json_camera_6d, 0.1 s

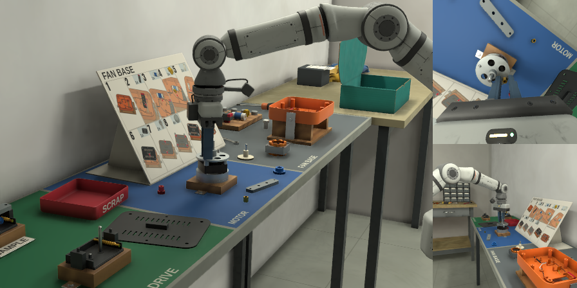R -21 19 1490, -2 97 26, 17 26 -95, 16. Camera 498, 2 -96 -26
{"arm": {"position": [-0.021, 0.019, 1.490], "rotation": [0.986, -0.020, 0.166, 0.165, 0.260, -0.951], "gripper": 0.016}}

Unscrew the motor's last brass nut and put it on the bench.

{"arm": {"position": [-0.021, 0.020, 1.490], "rotation": [0.944, 0.108, -0.311, -0.328, 0.237, -0.914], "gripper": 0.016}}
